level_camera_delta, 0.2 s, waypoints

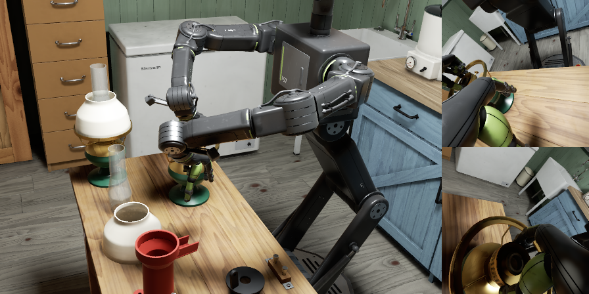R -73 740 1384, 2 100 0, 31 0 95, 67, tips 13 5 124, 24 87 125, 6 86 126, -10 41 57, -21 40 52. L -34 741 1132, 0 100 0, -45 0 -89, 96, tips 15 12 123, 24 -104 125, 7 -106 126, -10 -40 66, -21 -39 60. Base. Camera 939, 2 48 88, 100 -4 0

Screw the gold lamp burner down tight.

R498501499501556500485t505524499i499488499m500487498r499501499l500500500 L500500500t500500501i500498500m500500500r500500500l500500501
